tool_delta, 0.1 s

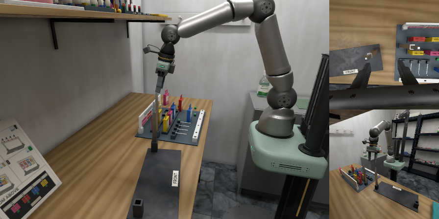R -19 268 900, -20 98 3, 16 0 99, 56. Base. Camera 573, 0 38 92, 100 -1 0

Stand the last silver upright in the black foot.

R504547504499500504500 B500500500
